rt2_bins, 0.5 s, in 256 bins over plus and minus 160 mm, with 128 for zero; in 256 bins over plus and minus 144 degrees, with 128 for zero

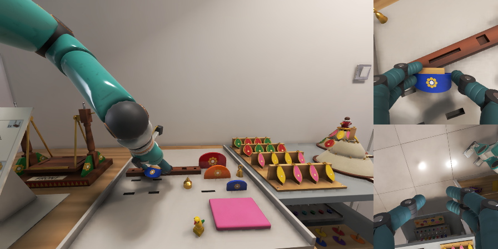R 363 -407 328, 1 1 -100, -65 76 0, 29, tips 0 -24 145, 12 23 146, -12 23 147. L 361 407 63, 46 44 -78, 44 -87 -23, 44, tips 0 30 145, 12 -27 146, -12 -36 147. Base. Head 46 11. Camera 173 67 283, 68 70 -20, 72 -70 0

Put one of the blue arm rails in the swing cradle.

0 128 128 128 128 128 128 195 128 128 128 128 128 128 128 128 128 138 122 128 128 131 121 192 128 129 128 128 126 128 128 127 128 128 128 128 128 128
